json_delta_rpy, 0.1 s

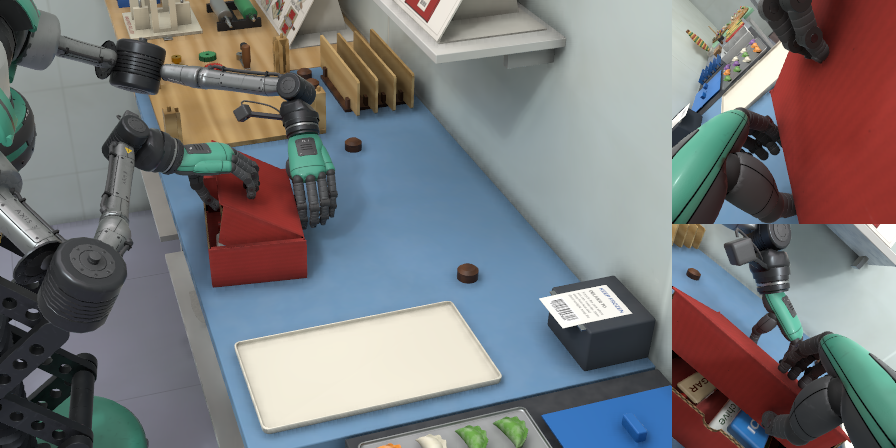R 444 -35 128, 33 11 -94, 91 21 35, 47, tips 16 17 124, 21 78 125, 4 79 125, -12 74 122, -27 76 109. L 571 0 54, 1 -14 -99, -4 99 -14, 52, tips 15 -14 124, 21 -80 125, 4 -80 125, -13 -81 122, -28 -83 109. Base. Camera 389 -1489 975, 13 84 -53, 99 -16 -1

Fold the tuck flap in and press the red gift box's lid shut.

{"right": {"position": {"x": -1.2, "y": 0.0, "z": -1.9}, "rotation": {"roll": -0.1, "pitch": 0.5, "yaw": -0.3}, "grip": 0.36, "thumb": {"thumb_x": 0.5, "thumb_y": -2.2, "thumb_z": 0.0}, "index": {"index_x": 0.0, "index_y": 1.6, "index_z": 0.0}, "little": {"little_x": 0.0, "little_y": 1.0, "little_z": 0.0}}}
